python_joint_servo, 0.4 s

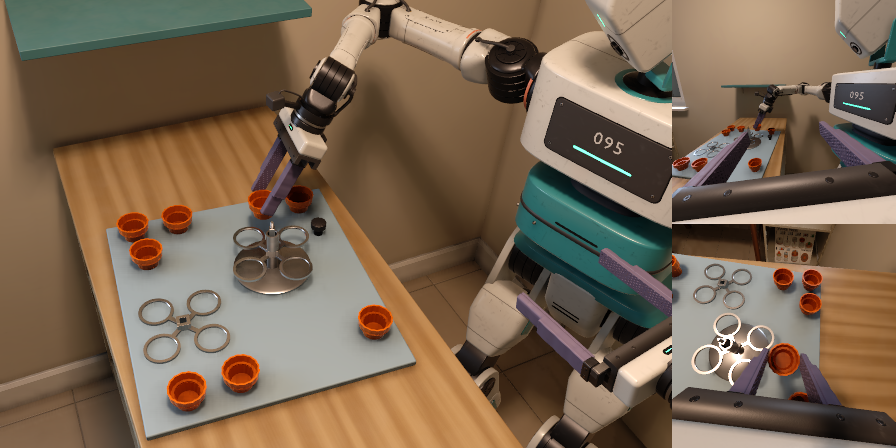R joints 63 90 -62 122 -113 76 59, 446 -458 94, 43 -19 -88, -40 -91 0, 56. L joints 39 35 -11 98 -50 90 -44, 402 105 283, -25 -97 -7, -96 24 14, 128. Torso joints 311. Camera 1064 321 901, -54 -52 -66, -72 69 5
right.servo_j([1.107, 1.567, -1.083, 2.127, -1.972, 1.328, 1.022])
right.gripper.move(0.056)
left.servo_j([0.681, 0.606, -0.197, 1.708, -0.877, 1.569, -0.770])
left.gripper.move(0.128)
torso.move(0.311)

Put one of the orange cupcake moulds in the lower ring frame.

right.servo_j([1.253, 1.397, -1.188, 2.260, -2.032, 1.514, 1.262])
right.gripper.move(0.054)
left.servo_j([0.684, 0.608, -0.199, 1.709, -0.875, 1.567, -0.768])
torso.move(0.310)
